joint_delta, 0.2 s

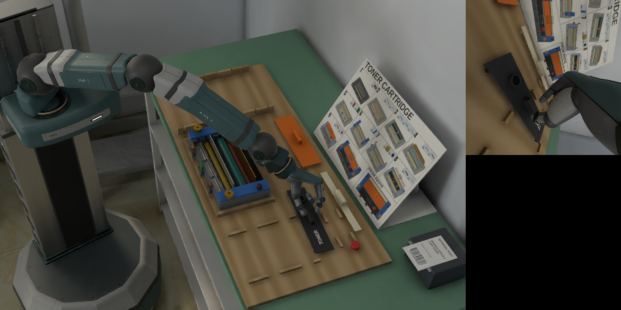R joints -37 69 53 10 -46, 708 465 56, 50 -17 -85, 32 95 0, 14, tips 15 26 124, 15 67 126, 7 44 74. Torso joints 674. Base. Camera 1509 -341 1386, -58 40 -71, 57 82 0

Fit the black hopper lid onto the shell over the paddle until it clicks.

R500516492491500493t499505500i500494500m500500499 B500500500
